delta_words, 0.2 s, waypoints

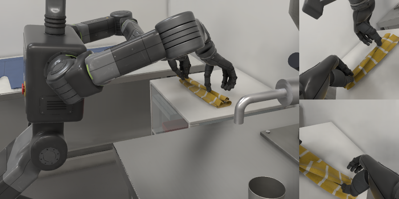R 219 492 1183, -3 100 -1, 90 3 44, 46, tips 15 16 124, 21 77 126, 4 77 125, -12 78 122, -28 79 109. L 117 492 1302, 35 93 13, -92 37 -17, 0, tips 13 -40 125, 20 -51 126, 2 -48 126, -13 -47 122, -28 -49 109. Base. Camera 749, -1 41 91, 100 3 0

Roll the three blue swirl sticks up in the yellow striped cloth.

R left 2 down 6 near 1 tipleft 1 close 8t500504500i500495500m500495500r500495500l500495500 L right 0t505468485i500518492m502509496l500499500 B500500500
